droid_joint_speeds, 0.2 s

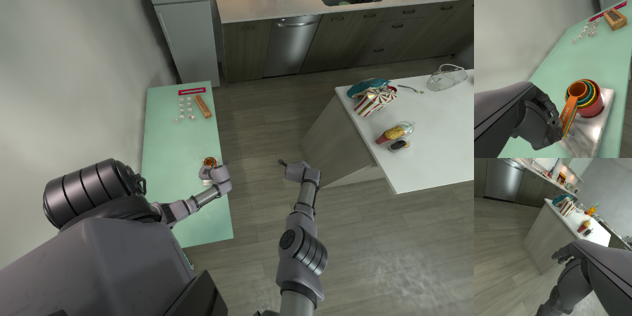R joints 48 -23 17 140 36 -141, 617 89 207, 0 0 -100, 100 0 0, 96, tips 15 -12 123, 26 105 124, 5 106 125, -16 106 122, -40 102 103. L joints -14 1 81 -30 -88 126, 234 384 109, -1 -1 -100, 49 -87 0, 17, tips 15 -30 124, 22 -63 125, 5 -62 125, -11 -40 62, -27 -38 56. Torso joints 790. Base. Camera 195 48 1030, 24 33 -92, 81 -59 0

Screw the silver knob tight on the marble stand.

[0.00, 0.00, 0.00, 0.00, 0.00, 0.00, 0.00, 0.000, 0.000, 0.000, 0.000, 0.000, 0.000, 0.000, 0.000, 0.000, 0.000, 0.000, 0.000, 0.000, 0.000, 0.000, -0.56, 0.01, 0.30, -0.59, 1.31, -1.33, 0.97, 0.000, 0.000, 0.000, 0.000, 0.000, 0.000, 0.000, 0.000, 0.000, 0.000, 0.000, -0.008, 0.000, 0.000, -0.008, 0.000, 0.000, 0.000, 0.00]
